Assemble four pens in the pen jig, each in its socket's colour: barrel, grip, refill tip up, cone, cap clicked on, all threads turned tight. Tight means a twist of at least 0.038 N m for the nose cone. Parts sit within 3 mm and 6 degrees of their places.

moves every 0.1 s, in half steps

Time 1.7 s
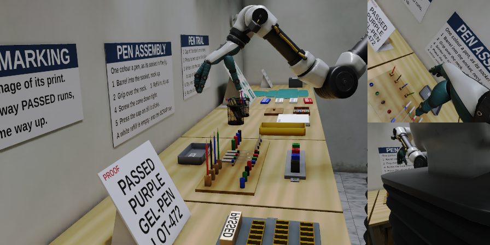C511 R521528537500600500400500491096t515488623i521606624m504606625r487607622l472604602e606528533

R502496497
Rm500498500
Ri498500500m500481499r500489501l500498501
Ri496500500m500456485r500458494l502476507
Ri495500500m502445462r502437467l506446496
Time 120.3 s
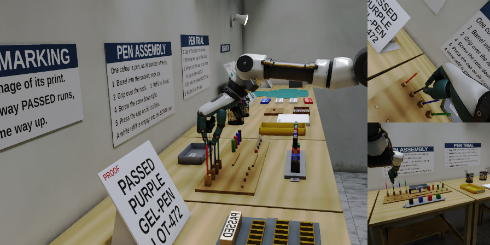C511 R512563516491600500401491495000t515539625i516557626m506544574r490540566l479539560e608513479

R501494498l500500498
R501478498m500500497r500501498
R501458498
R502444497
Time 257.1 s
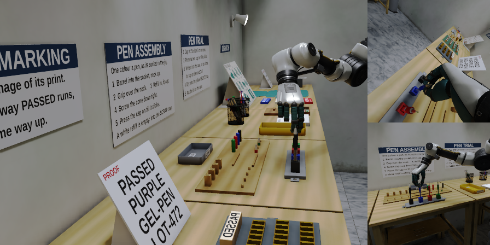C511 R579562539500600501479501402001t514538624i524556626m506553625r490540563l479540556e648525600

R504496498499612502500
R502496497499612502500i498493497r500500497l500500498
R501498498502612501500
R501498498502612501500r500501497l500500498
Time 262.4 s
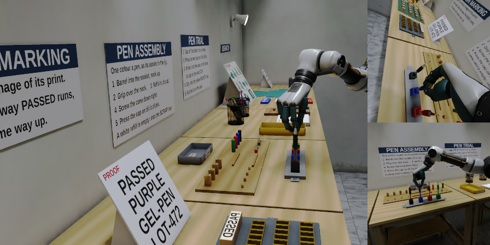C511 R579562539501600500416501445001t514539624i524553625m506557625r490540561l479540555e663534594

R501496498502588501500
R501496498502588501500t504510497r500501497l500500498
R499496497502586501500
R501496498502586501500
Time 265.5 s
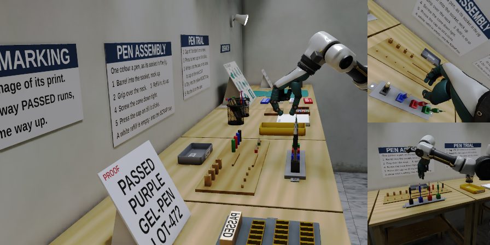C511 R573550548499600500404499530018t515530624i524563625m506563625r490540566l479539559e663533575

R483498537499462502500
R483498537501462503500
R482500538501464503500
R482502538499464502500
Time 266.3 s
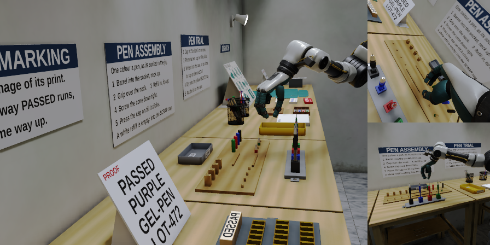C511 R565556564498600499403497476018t515530624i524563625m506563625r490540566l478539560e656527611

R482544538501464503500
R482548538501464503500
R483550537499462502500
R481548536499462502500
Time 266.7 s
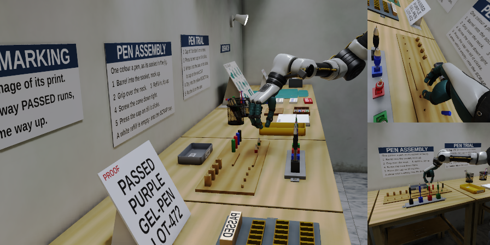C511 R560566572497600498413496451018t515530624i524563625m506563625r490540566l478539560e654521622

R480550537499462502500
R482548534502466501500
R485544531502470501500
R492534516499482502500
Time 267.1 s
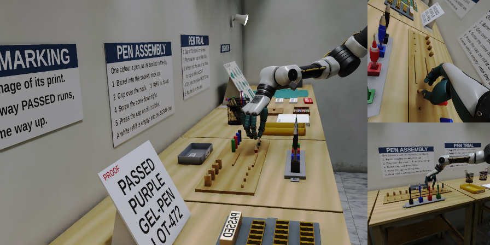C511 R556577579497600497426496432018t515530624i524563625m506563625r490540566l478539560e650518624

R498524506499492502500
R503512499
hold
hold
hold
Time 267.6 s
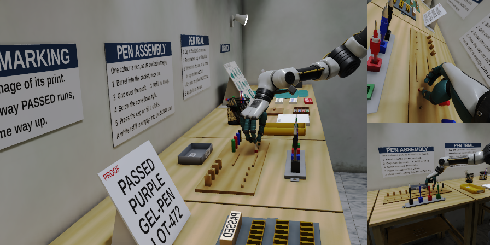C511 R556579579496600497428495431018t515530624i524563625m506563625r490540566l478539560e649518622

hold
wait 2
R504514498
R504532498
R504540498
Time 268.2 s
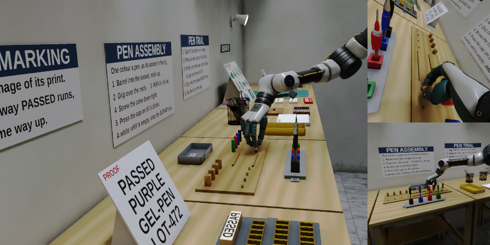C511 R556584579497600497428495431018t515530624i524563625m506563625r490540566l478539560e650519621

R501534498500502500500
R501520498
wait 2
R503496499
hold
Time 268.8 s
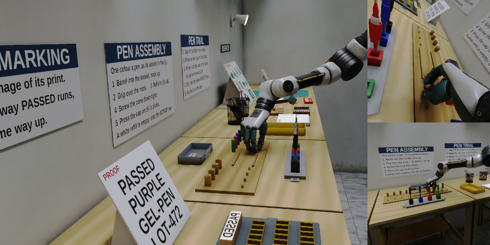C511 R556588579497600497427496432018t515530624i524563625m506563625r490540566l478539560e650521617

hold
Rt500504500i500497500m500495500
hold
Ri500496500m500495500
Rt500504500i500496500m500495500
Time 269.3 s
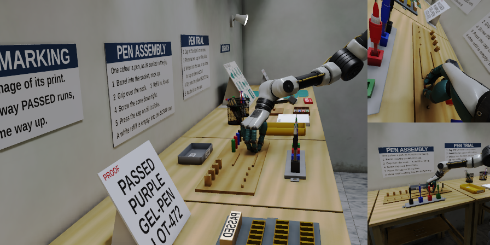C511 R556588579497600497427496432011t515534624i524560625m506559625r490540566l478539560e650521617

Rm500495500
Rt500503500i500496500m500495500
Rt500499500i500496500m500500499
Ri500496500m500501499
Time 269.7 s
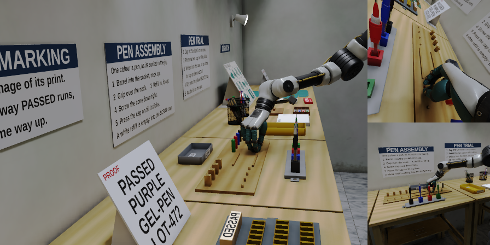C511 R556588579497600497427496432005t515536624i524556625m506555626r490540566l478539560e650521617

Ri500496500
hold
Rt501505499i499499499m500498499l501500499
Rt501507498i499499499m500497499r500500497l501500497
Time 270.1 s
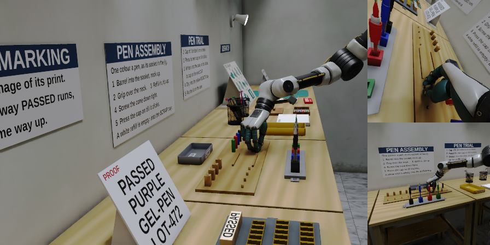C511 R556588579497600497427496432005t515534624i524553625m506556625r490540566l479539560e650521617

Rt501506498
R501486498t500505499i499497499r500500497
R501476498t500505499i499496499r500500497l500500497
R503470499t500506499m499497499
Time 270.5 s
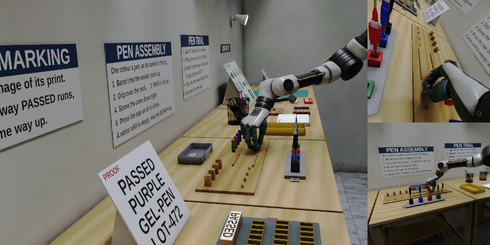C511 R556586579497600497427495432004t515536624i523554625m507555625r490540562l479539556e650520618

R504472498r500500497
R503480499t501507498i499496498m500496499r500501497l501501498
Rt501507498i499495498l501501498
hold
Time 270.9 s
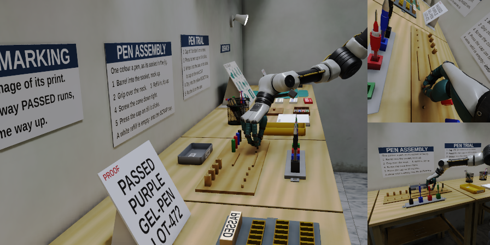C511 R556583579497600497427496432003t515536624i523554625m506555625r490540559l479540554e650519621

Rr500501498l500501499
hold
R505490496500496500500
R508478491500488500500r499501499l500501499
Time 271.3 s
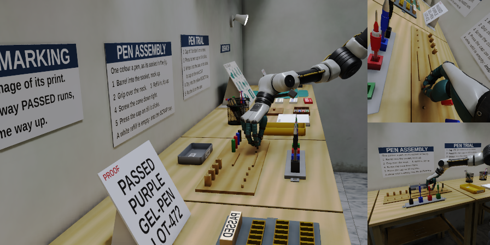C511 R557582579497600497428496431003t515536624i524554625m507554625r490542557l479541552e650519621

R516462487500480500500
R522448481501472498500
R527440477499466497500
R527434474498462499500t501508498m499496498
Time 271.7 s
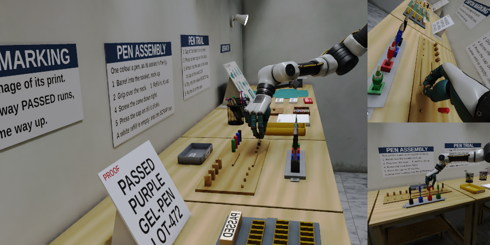C511 R560573575498600497442496419003t515536624i524554625m507554625r490542557l478542551e648515626

R527434474498462499500t501509497r500501499
R528434473499462497500t501510496i499495498m499495497
R528434473499462497500t501511496i499494498
R527434474500462500500m500495498
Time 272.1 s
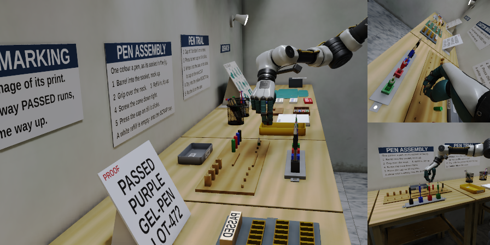C511 R565562571500600496462496407002t515537624i524554625m506554625r490543556l478542551e644509630

R528440476500462500500t500510497
R529446474498462499500t500508498i499495498m500496498
R528456473499462497500t500507498i499496498
R527470474499462497500t500506498m500497498
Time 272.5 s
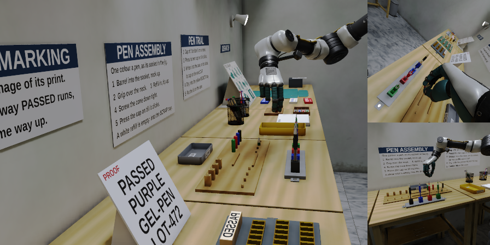C511 R571551566501600496489496401001t514537624i524553625m506554625r490543556l478542551e640506629

R528482473499462497500i499497499
R528492473498462499500
R528498473500462500500
R529500474501464498500
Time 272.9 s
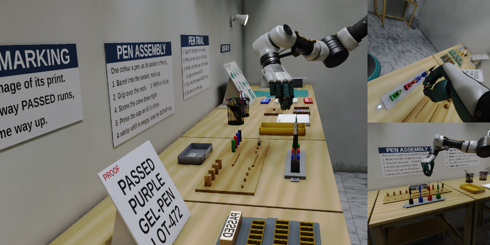C511 R577548560503600496519495402002t514537624i524554625m506554624r490543556l478542551e638509621

R529498474501464498500
R528498473498462499500
R524502478498466499500
R518508483501476498500
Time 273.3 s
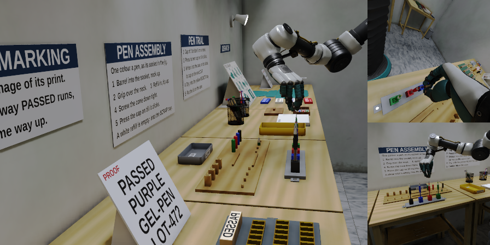C511 R582549555505600496544495410002t514537624i524554625m506554624r490543556l478542551e637512612

R514510490501486498500
R508504496500494500500
hold
hold
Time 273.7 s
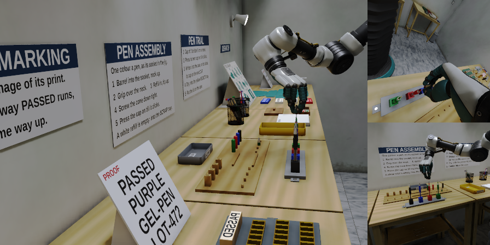C511 R584550554505600497550495413002t514537624i524554625m506554624r490543556l478542551e637514609

R503496499
hold
hold
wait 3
R503512499503500499500
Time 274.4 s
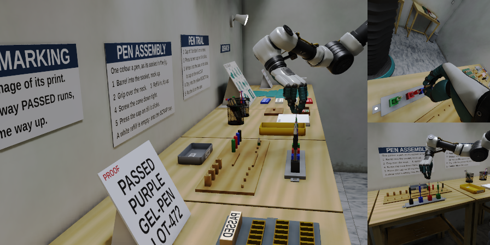C511 R584550554505600497549495413002t514537624i524554625m506554624r490543556l478542551e637514609

R500528500504500498500
R501540498
R501542498
R503536499
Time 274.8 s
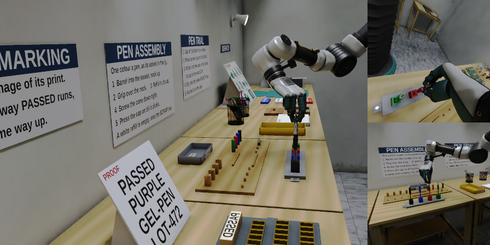C511 R583559554507600499549496413002t514537624i524554625m506554624r490543556l478542551e638516605

R504522501
R504508501
Rt501508498i498495498
Rt501509498m500496499
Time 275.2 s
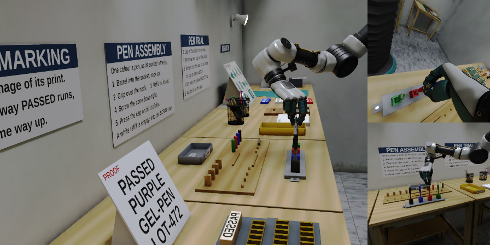C511 R584561554506600498549496413001t514537624i524554625m506554624r490543556l478542551e638516604

Rt501510497i498494498
hold
R503504499502512501500m500496498
R503504499502538504500
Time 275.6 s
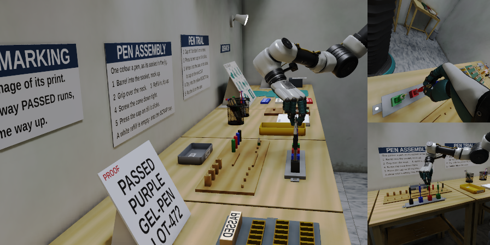C511 R583561554506600498547496412001t514538624i523554625m506554624r490543556l478542551e639517605

R503504502502566504500
R506504502502586504500
R506504502504598505500
R506502499504600505500
